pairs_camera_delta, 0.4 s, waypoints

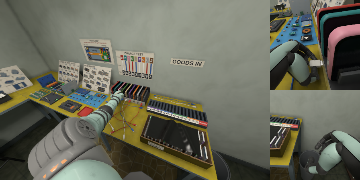R 472 360 238, -37 41 83, 71 -45 54, 14, tips 14 21 91, 14 58 91, 6 37 62. L -211 81 972, 14 27 95, 99 3 -15, 3, tips 6 -28 90, 15 -49 94, 5 -38 53. Base. Head 44 35. Camera 1463, -4 -80 -60

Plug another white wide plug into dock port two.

R: position x=+0 y=+0 z=+1 rotation rx=-0.1 ry=+0.0 rz=+0.0 thumb thumb_x=+0 thumb_y=+0 thumb_z=+0 index index_x=+0 index_y=+1 index_z=+0 middle middle_x=+0 middle_y=+0 middle_z=+0 | L: position x=+3 y=-6 z=+5 rotation rx=+3.1 ry=+0.1 rz=-1.2 grip=-3 thumb thumb_x=+12 thumb_y=-24 thumb_z=-16 index index_x=+7 index_y=+28 index_z=-26 middle middle_x=+0 middle_y=+0 middle_z=+0 | base forward=+0 left=+0 turn_left=+0.0
